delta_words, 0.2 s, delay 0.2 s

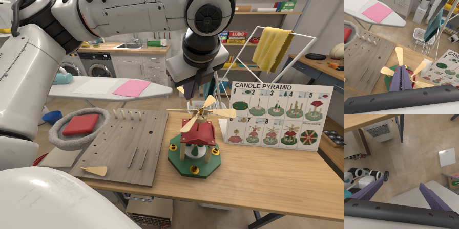R 470 379 -194, 0 100 0, 86 0 -51, 128. L 55 210 364, 1 85 52, 90 -23 37, 3. Base. Head 31 39. Camera 511, 0 63 78, 100 0 0

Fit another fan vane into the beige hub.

R right 0 tipaway 0 L right 25 down 12 near 4 ccw 3 tipright 1 close 3 B500500500 E499500
